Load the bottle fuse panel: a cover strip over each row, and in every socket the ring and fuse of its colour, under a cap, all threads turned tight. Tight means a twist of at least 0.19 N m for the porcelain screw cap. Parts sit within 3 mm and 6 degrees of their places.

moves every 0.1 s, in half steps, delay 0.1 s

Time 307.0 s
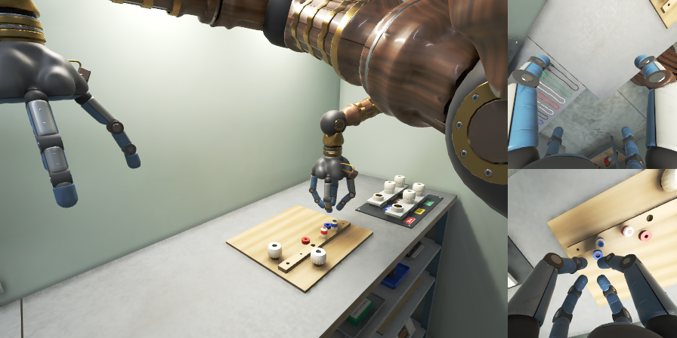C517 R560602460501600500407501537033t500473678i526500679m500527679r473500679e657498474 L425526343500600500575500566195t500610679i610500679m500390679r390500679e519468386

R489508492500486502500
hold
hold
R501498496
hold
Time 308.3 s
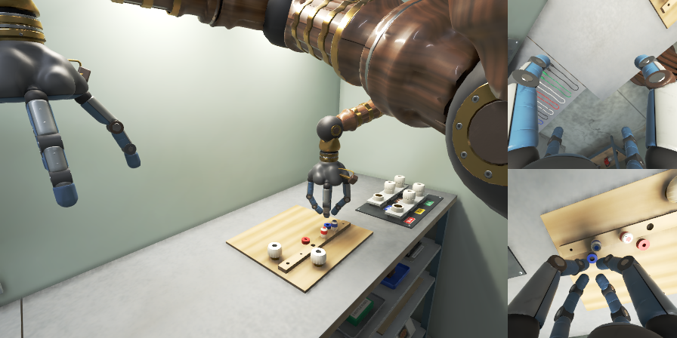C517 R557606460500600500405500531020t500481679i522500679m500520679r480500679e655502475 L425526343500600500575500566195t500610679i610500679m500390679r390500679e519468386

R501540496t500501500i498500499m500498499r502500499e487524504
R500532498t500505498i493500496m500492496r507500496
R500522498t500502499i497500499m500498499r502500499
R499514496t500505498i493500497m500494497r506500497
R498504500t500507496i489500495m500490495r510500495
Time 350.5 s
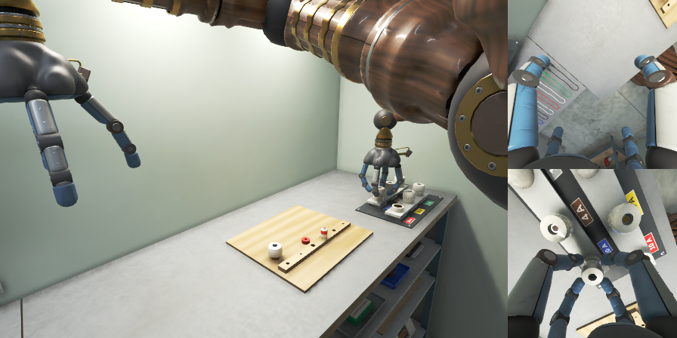C517 R621606503500600499453500412053t500464679i536499679m500536679r464500679e703492455 L425526343500600500575500566195t500610679i610500679m500390679r390500679e518468386

R498496498500406500500e500504502
R498496498500406500500
R500498498500408500500t500505500i495501500m500494500r506500500e497506504
R501500496500408500500t500510500i490501500m500489500e495504503
R500498498500414500500t500505500i494500500m500495500r506500500
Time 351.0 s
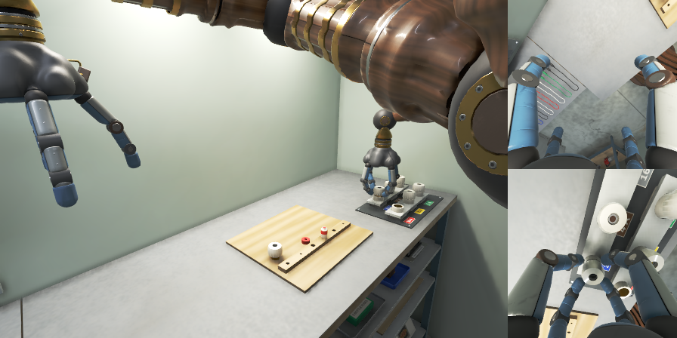C517 R621606503501600500539499408048t500467679i534500679m500534679r466500679e703492455 L425526343500600500575500566195t500610679i610500679m500390679r390500679e518468386

R500496498500446500500t500505500i495500500m500494500r506500500
R500496498t500502499i497500499m500496498r504500499
Rt500507497i491500496m500489495r509500495
Rt500509496i487500494m501486493r513500493
R500498498500506500500t500508496r512500494e493498505
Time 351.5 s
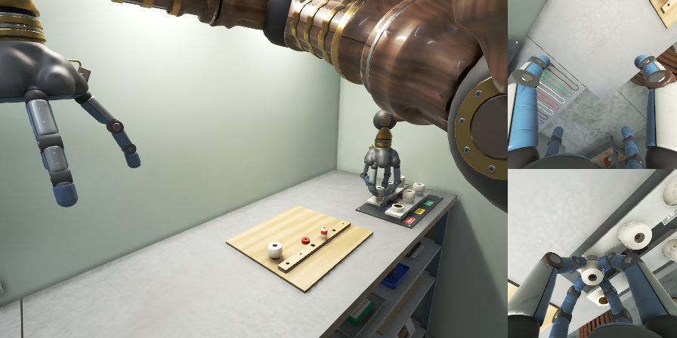C517 R621606503501600500567499426037t500472679i528500679m500529679r471500679e703493455 L425526343500600500575500566195t500610679i610500679m500390679r390500679e518468386

R500496498502540500500e495496503
R500496498502576500500i489500495m500487494r511500495
R500496498500590500500t500508496i488500494m500486494r512500494e493502505
R498496498500594500500t500509495i486500493m500485492r514500493
R498496498502594500500t500511495i484500492m500483492r515500492e493500505
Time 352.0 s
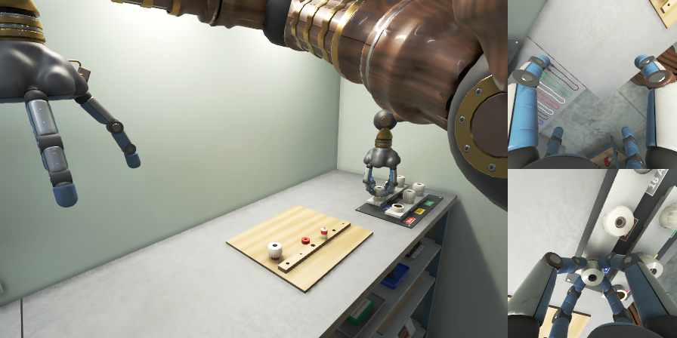C517 R621606503501600500517499401037t500472678i528500678m500529679r471500678e703492455 L425526343500600500575500566195t500610679i610500679m500390679r390500679e518468386

R498496498502592500500t500511495m499482492r516499493
R500496498500592500500i483501492e493498505
R500496498500594500500r515499493
R498496498502594500500
R498496498502594500500e493502505
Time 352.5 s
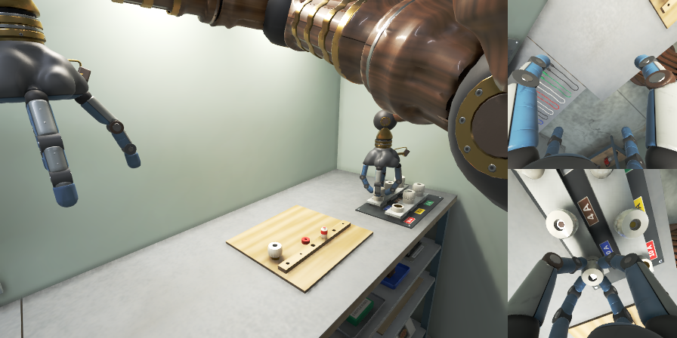C517 R621606503501600500433500426036t500473678i528500678m500528679r472500678e703492455 L425526343500600500575500566195t500610679i610500679m500390679r390500679e518468386

R498496498500594500500
R498496498500592500500e491500506
R498496498502592500500
R498496498502594500500e493502505
R500496498500594500500
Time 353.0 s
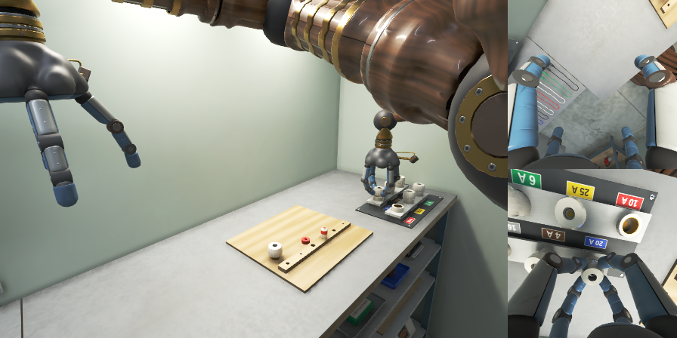C517 R621606503500600500400500505036t500472678i528499678m500528679r472500678e702491455 L425526343500600500575500566195t500610679i610500679m500390679r390500679e518468386

R500498498500592500500e493500505
R500498498502592500500
R498496498502594500500e495498503
R500496498500594500500
R500498500500594500500e491500506
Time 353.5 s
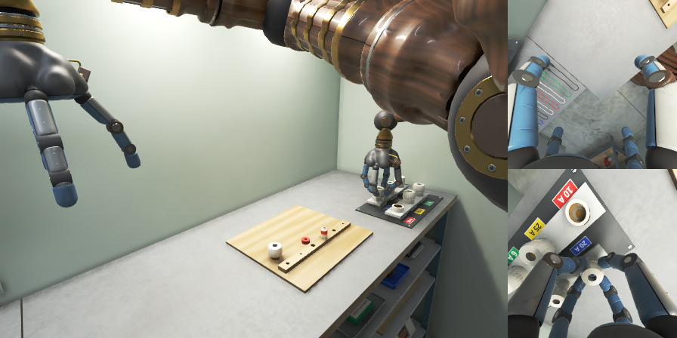C517 R621606502500600500442500581036t500472679i528499678m500528679r472500678e702491455 L425526343500600500575500566195t500610679i610500679m500390679r390500679e518468386

R500498498500594498500i483502491m498483491
R500496498500592498500e491498506
R500496498502592500500
R500496498502594500500e495500503
R500496498500594500500e489496506
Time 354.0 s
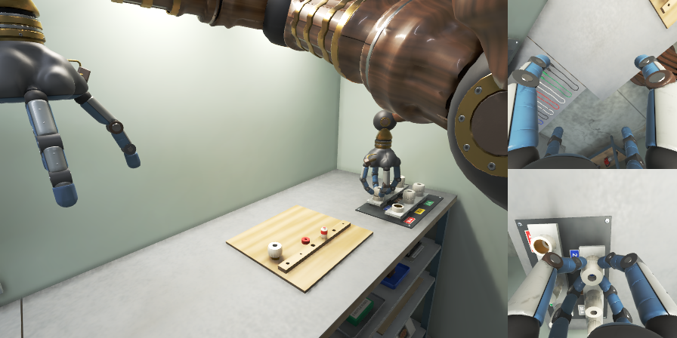C517 R621607503500600500527500596036t500472679i527500678m500528678r472499678e702490455 L425526343500600500575500566195t500610679i610500679m500390679r390500679e518467386

R500496498500592500500
R500496498502592500500e495500503
R500498498502594500500t500506497i492501496m500491496r508500496
R500498498500594500500t500501500i500500501m501500500r501500500e491498506
R500496498500580500500t500499500i501500500m500501500r499500500
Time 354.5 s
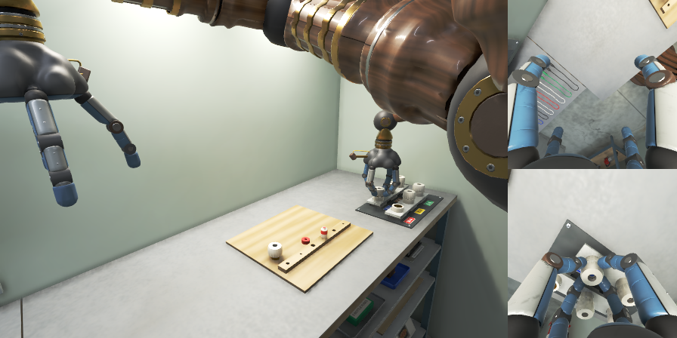C517 R621607503500600500592500539037t500472679i528500678m499528679r471499679e701488455 L425526343500600500575500566195t500610679i610500679m500390679r390500679e518467386

R500498498500514498500t500498500i501500500m500501500r499500500
R501498496500444500500t500498499i502500499m500501499r499500499e495506503
R499498496500412500500t500498499i503500499m500502499r498500499
R501498496500406500500t500494500i507500500m500506500r494501500e497508504
R500498498500406500500r495501500
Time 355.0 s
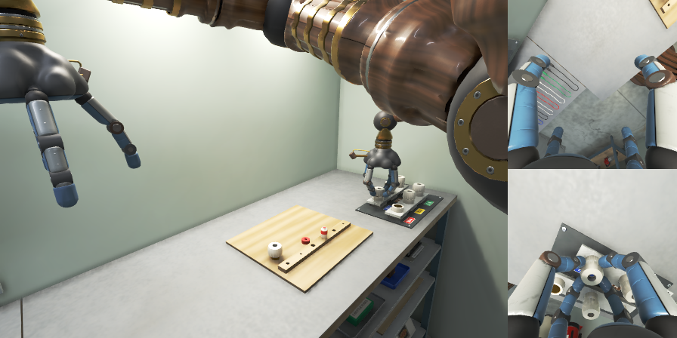C517 R621607503501600500581500559043t500468678i531500678m499531678r468499678e701489455 L425526343500600500575500566195t500610679i610500679m500390679r390500679e518468386

R498498498500406500500i504500501e497508504
R499498496500406500500t500499500m501502500r499500500
R498496498500406500500e500506502
R500496498500408500500
R500498498500408500500e497508504
